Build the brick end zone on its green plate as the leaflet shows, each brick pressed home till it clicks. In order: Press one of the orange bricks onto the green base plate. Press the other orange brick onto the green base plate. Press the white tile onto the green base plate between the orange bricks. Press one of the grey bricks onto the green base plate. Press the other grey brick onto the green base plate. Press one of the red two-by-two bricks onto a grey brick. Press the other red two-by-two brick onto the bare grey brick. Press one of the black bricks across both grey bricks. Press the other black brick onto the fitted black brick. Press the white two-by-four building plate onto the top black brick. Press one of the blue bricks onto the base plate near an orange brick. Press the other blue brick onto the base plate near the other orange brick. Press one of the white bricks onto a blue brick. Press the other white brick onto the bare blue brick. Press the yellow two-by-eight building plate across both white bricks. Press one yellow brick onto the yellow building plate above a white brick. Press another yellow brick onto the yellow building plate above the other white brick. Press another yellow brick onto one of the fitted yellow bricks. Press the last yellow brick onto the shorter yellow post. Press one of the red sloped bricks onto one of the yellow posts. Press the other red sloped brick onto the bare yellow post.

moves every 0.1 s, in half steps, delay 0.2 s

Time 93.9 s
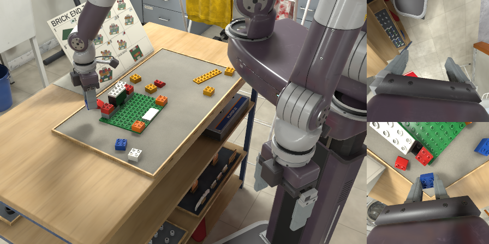C538 R433681509498600500535501406030e475569505 L547643368500600499549500413094e570524391

R603492553500570496500
R603508551500568498500
R595540547500558498500
R583566540500544498500
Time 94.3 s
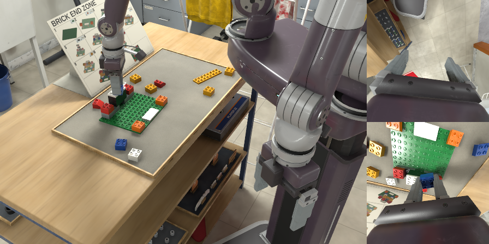C538 R452678519499600500490500400030e481560511 L547643368500600500549500413094e570524391

R564568531502532498500
R546556523502522500500
R529540514
R516526505500504500500
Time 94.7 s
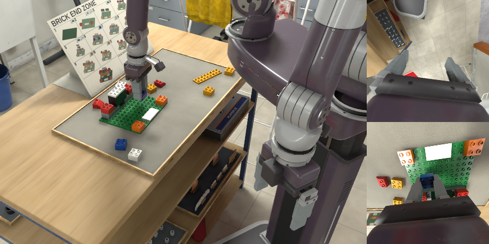C538 R467691527500600500461500408030e483566521 L547642368500600499549500413094e570524391

R508514501
R502506500
hold
hold
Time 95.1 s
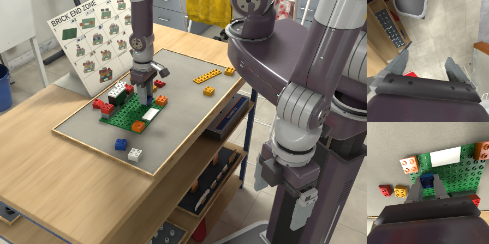C538 R470696528500600500458500409030e483571523 L547643368499600499549500413094e570524391

R500504500
R498506502
R496510502
R496512502
R498512502
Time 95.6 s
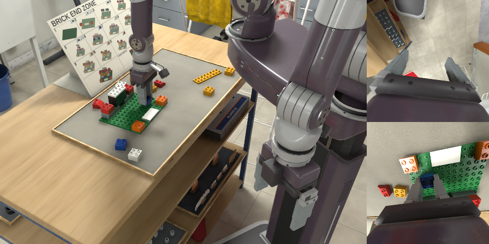C538 R470696529500600500458500409030e483572523 L547643368499600499549500413094e570524391

R500512500
R500518500
R502522500
hold
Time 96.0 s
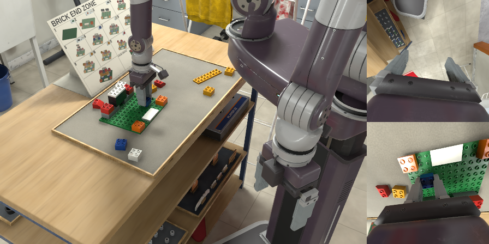C538 R469698529500600500458500409030e482574524 L547643368499600499549500413094e570524391

R502516500500500500500
R502510500
R502504500
R500502500
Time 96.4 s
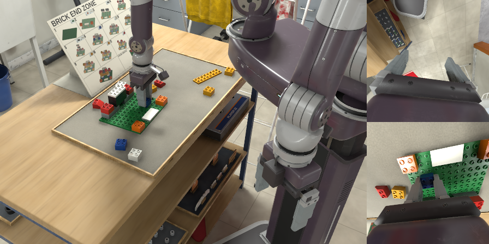C538 R469698529500600500458500409030e482574524 L547643367499600500549500413094e570524391

hold
hold
R500502500500500500516
hold
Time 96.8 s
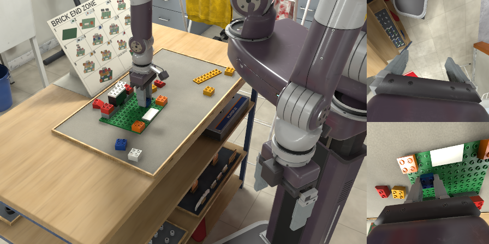C538 R469698529500600500458500409030e482574524 L547643368500600499549500413094e570524391

hold
hold
hold
hold
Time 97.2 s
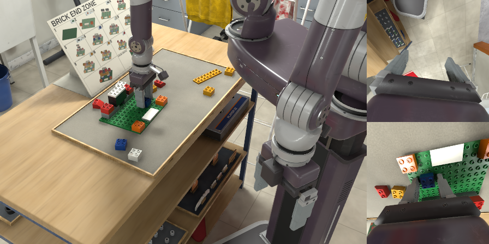C538 R469698529500600500458500409046e482574524 L547642368500600499549500413094e570524391

R500472494
R497444484500498500497
R486448445500492500500
R477464404500484498500
R470480384500478498500
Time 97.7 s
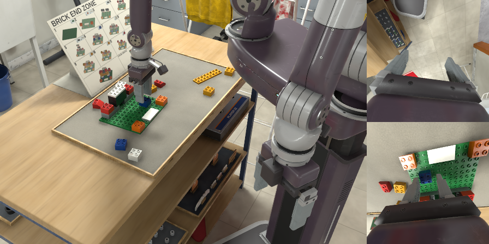C538 R468691526499600500459500409043e483568522 L547642368500600499549500413094e570524391

R466494379500474500500
R469504377498472500500
R470510380498472500500
R474516390498476500500
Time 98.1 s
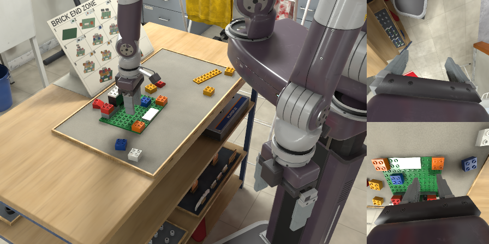C538 R461687501500600502475501403043e481563502 L547643368500600499549500413094e570524391

R477522404498482500500
R483528429496488500500
R491528453496494502500
R496518478498498502500
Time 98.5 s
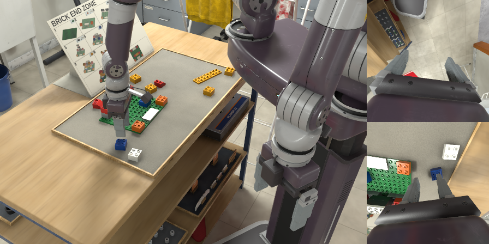C538 R456691478500600502490502400043e479568484 L547643368500600499549500413094e570524391

hold
hold
R502502500
R502504500
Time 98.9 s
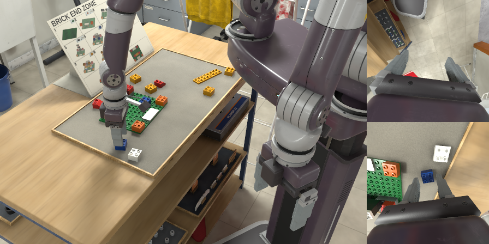C538 R455693474500600501492501400043e479572480 L547643368500600499549500413094e570524391

R502512500
R502520502
R502526502
R502524500500500500497
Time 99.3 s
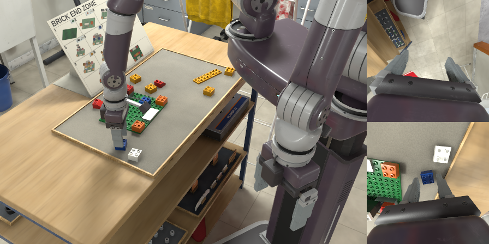C538 R455695474500600500492500400043e478573480 L547643368499600499549500413094e570524391

R502518500
R500510500
R502504500500500500497
hold
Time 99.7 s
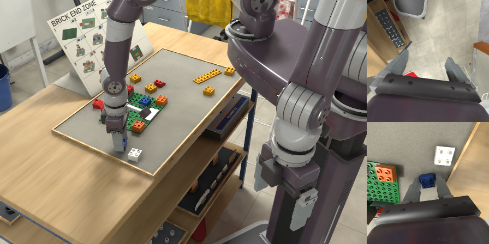C538 R455699474500600500492500400040e478578480 L547643368500600499549500413094e570524391

R502500500500500502497
hold
R500502502500498500497
R500502502
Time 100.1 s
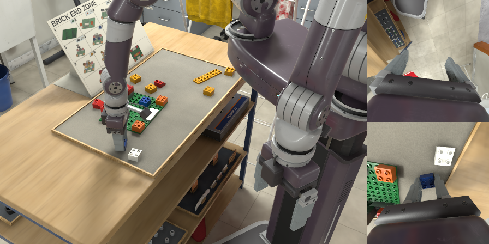C538 R455700474500600500492500400034e478578480 L547643368500600499549500413094e570524391

R502502500500500500497
hold
hold
R503476512500504500490
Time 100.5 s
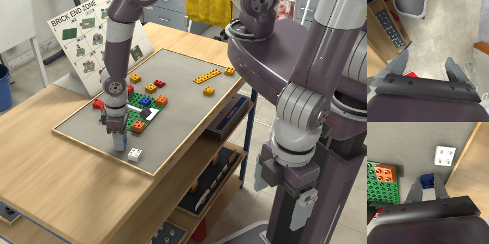C538 R455700474500600500493500400031e478578480 L547643368500600499549500413094e570524391

R504454528500508500490
R510452561500518500490
R515462593500530500500
R518478612500538500500
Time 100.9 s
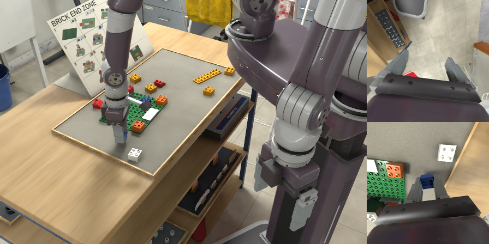C538 R455693478499600500488500401030e478573482 L547643367500600500549500413094e570524391

R518498612500540498500
R514518585502530498500
R510532555502516500500
R506532528502508500500
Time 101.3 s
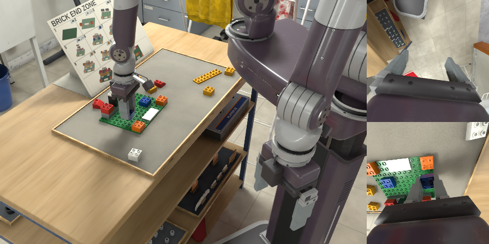C538 R459690501500600499462499407030e479566499 L547642368499600500549500413094e570524391

R503524510
R502514502
hold
hold
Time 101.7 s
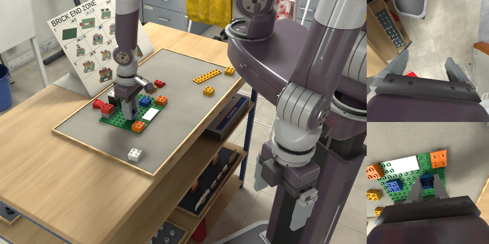C538 R460696506501600500457500410030e478572505 L547643368499600499549500413094e570524391

hold
R500504500
R498506500
R498508502
R498512502
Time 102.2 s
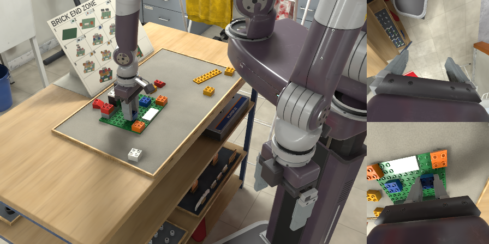C538 R460696506500600500457500410030e477573505 L547643368500600499549500413094e570524391

R498514502
R500512500
R500518500500500502500
R500520500
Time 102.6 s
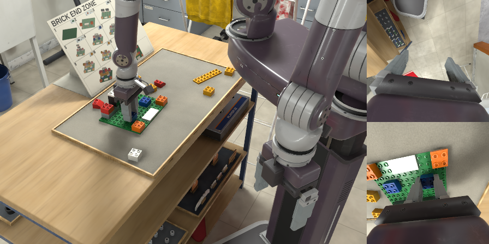C538 R459698507500600500457500410030e477574505 L547643368499600499549500413094e570524391

hold
hold
R500512500
R500504500
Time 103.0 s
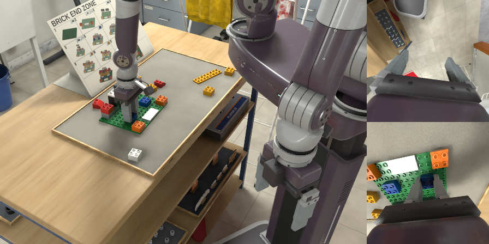C538 R459698507500600500457500410030e477575505 L548643368499600499549500413094e570524391

hold
hold
hold
R502502500
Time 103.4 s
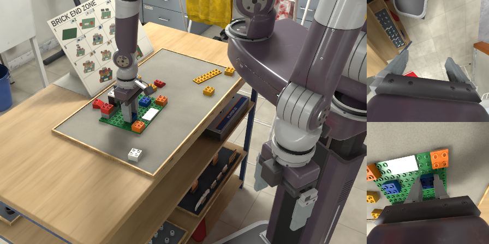C538 R459698507500600500457500410030e477575505 L547643368499600499549500413094e570524391

hold
hold
hold
R500502500500500500516
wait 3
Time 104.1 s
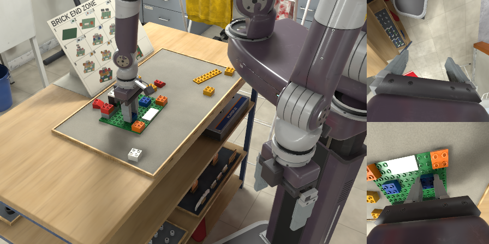C538 R459698507500600500457500410030e477575505 L547642368499600499549500413094e570524391

hold
R502500500
hold
hold
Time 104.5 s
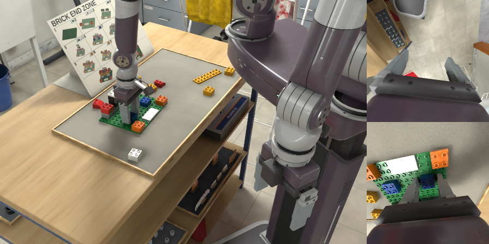C538 R459698507500600500457500410046e477575505 L547643368500600499549500413094e570524391

R500478498
R501454490500500500497
R507452458500498500500
R515460427500496500500
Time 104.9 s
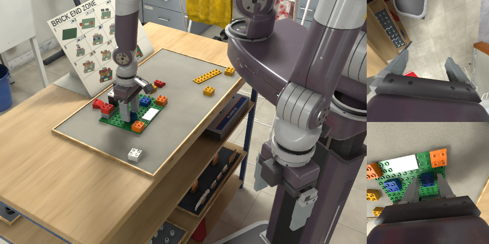C538 R459694506500600500457500410046e477573505 L547642368500600499549500413094e570524391

R519476407500494498500
R517490399498492498500
R517502397498492500500
R519510399500492500500
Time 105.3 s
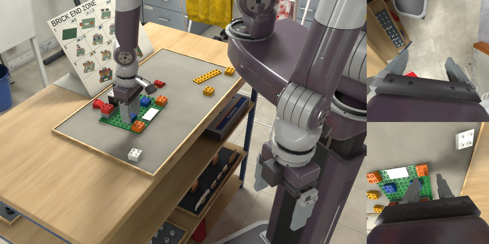C538 R462687490500600501460501408043e480564493 L547643368500600499549500413094e570524391

R519518407500494500500
R516522421498494500500
R512528443
R507528464
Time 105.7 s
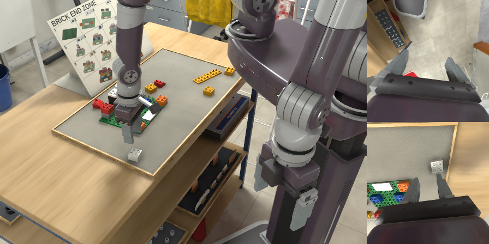C538 R466689469500600501465501406043e483566476 L547643368500600499549500413094e570524391

R505518484
hold
hold
hold
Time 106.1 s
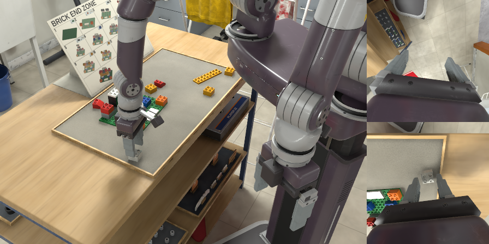C538 R467694462500600501466501406043e484570470 L547643368500600499549500413094e570524391

R502512500
R502522502500502500500
R502526502
R500524502500500500497
